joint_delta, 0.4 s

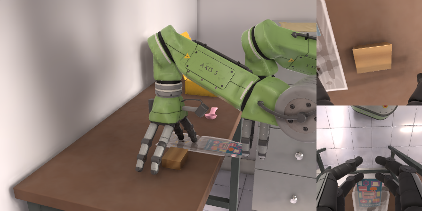R joints -38 -3 67 43 52 -137 -19, 444 86 789, 0 0 -100, -33 94 0, 23, tips 18 -19 147, 18 20 147, -18 20 147, -18 -19 147. L joints 2 21 33 57 56 -149 -21, 583 239 785, -6 9 -99, -21 97 9, 126, tips 18 101 127, 18 -103 128, -18 -103 128, -18 100 130. Torso joints 607. Base. Camera 138 773 1175, 62 -70 -35, -76 -65 -3

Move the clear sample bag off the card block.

R548448515543550520457499t500500500i500500500m500501500r500500500 L498502501497498497503500t500501499i500500499m500499499r500502498 T498 B500500500
